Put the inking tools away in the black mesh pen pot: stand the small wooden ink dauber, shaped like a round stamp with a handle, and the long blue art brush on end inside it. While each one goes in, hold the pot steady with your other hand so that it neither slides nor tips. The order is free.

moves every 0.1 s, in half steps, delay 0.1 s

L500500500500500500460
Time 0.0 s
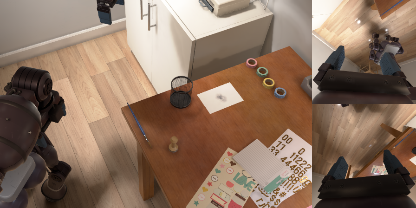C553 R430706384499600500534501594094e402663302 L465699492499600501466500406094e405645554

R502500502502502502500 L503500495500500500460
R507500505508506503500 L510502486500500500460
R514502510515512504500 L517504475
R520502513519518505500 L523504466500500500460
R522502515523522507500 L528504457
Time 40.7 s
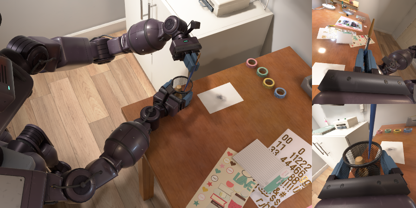C553 R525766468563505578578500437079e442755365 L534735461533518407407489465008e447769518

L502560498503500504500
L504546499503500504500
L504534497505500505500
L504526497505500507500
L502514500
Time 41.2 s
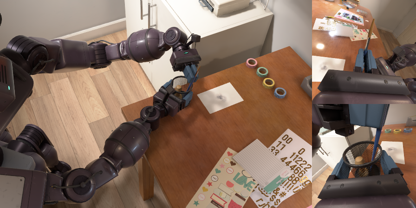C553 R525766468563505578578500437079e442755365 L535748460532521408407486465008e443774516

hold
L500500500
hold
L500500500500500500530
hold
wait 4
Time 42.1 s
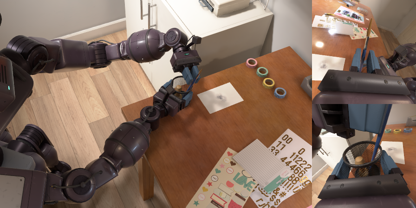C553 R525766468563505578578500437079e442755365 L535749460532522408408485464026e443774517

hold
hold
R500500500500500500515 L497498508
L493494521
L489492534
L486490541
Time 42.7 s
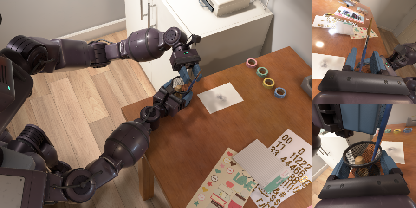C553 R525766468563505578578500437079e442755365 L534748462532522408408485465038e442774517

L483484549
R500500498 L480476554
R490496485 L480472554
R477490469 L483468549
R462484449e517492413 L488470540
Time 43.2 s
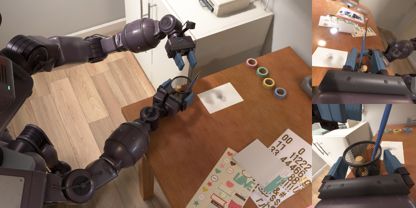C553 R525766467563505578578500437094e443755362 L530743474532522408408485464038e438771523

R451478441e515488399 L489474532
R449472439e512482401 L491482524
R453468444 L494486517
R465472457 L498492510
R475480469
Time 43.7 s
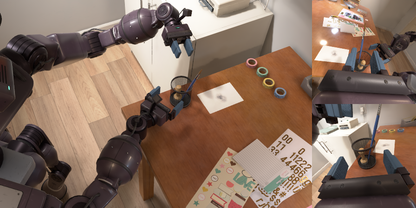C553 R513760453563505578578500437094e446751339 L527737482532522408408485464038e437768526

R487490484
hold
R500498500
hold
hold
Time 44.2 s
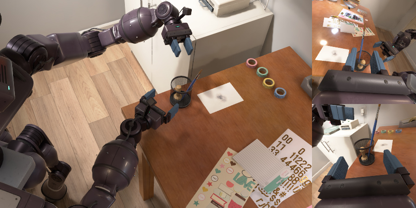C553 R510757449563505578578500437094e446749333 L527737483532522408408485465038e437768527

hold
hold
hold
hold
hold
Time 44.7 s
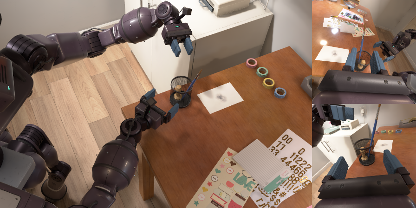C553 R510757449563505578578500437094e446749333 L527737483532522408408485465038e437768527

done
